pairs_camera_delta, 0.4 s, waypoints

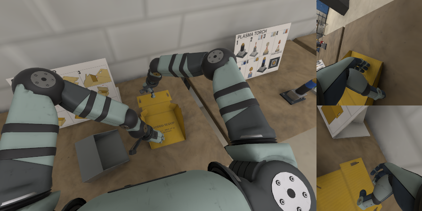R -50 -62 752, 16 70 70, -55 -52 65, 31, tips 13 9 91, 13 69 91, 5 36 63, -8 34 55. L -35 173 646, -28 31 91, -95 -21 -22, 73, tips 13 3 105, 18 -83 104, 3 -82 105, -11 -83 102. Base. Head -13 58. Camera 666, 0 -53 -85

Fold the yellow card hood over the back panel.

R: position x=-2 y=-6 z=+12 grip=-1 thumb thumb_x=+0 thumb_y=+0 thumb_z=+0 index index_x=+0 index_y=+0 index_z=+0 middle middle_x=+0 middle_y=+0 middle_z=+0 ring ring_x=+0 ring_y=+0 ring_z=+0 | L: position x=-5 y=+2 z=+6 rotation rx=+0.5 ry=-1.5 rz=+1.1 grip=-1 thumb thumb_x=+0 thumb_y=+0 thumb_z=+0 index index_x=+0 index_y=+3 index_z=+2 middle middle_x=+0 middle_y=+0 middle_z=+0 ring ring_x=+0 ring_y=-1 ring_z=+0 | base forward=+0 left=+0 turn_left=+0.0 | head pan=+0.7 tilt=-0.3
